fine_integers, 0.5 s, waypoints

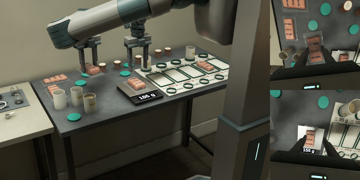R 444 201 119, 0 0 -100, 1 -100 0, 75. L 528 429 131, 0 0 -100, 19 -98 0, 55. Base. Camera -828 911 761, 78 -42 -47, -48 -88 -1
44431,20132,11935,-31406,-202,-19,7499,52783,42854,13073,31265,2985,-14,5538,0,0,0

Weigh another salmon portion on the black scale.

41558,22637,10788,-31373,-201,-4,7499,52793,42841,13118,31272,2991,15,2973,15,11,2
